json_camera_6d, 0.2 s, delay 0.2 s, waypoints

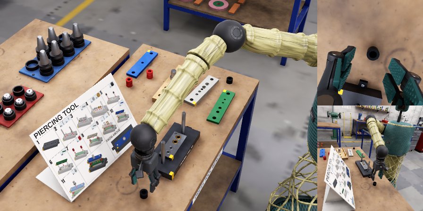R -47 270 1613, 1 73 68, -88 -32 35, 62. Base. Camera 1387, 0 -73 -68
{"arm": {"position": [-0.047, 0.270, 1.613], "rotation": [-0.475, 0.605, -0.639, -0.880, -0.320, 0.351], "gripper": 0.062}, "base": [0.000, 0.000, 0.000]}

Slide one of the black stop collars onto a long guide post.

{"arm": {"position": [-0.055, 0.306, 1.641], "rotation": [-0.484, 0.600, -0.637, -0.875, -0.326, 0.357], "gripper": 0.062}, "base": [0.001, 0.000, 0.000]}
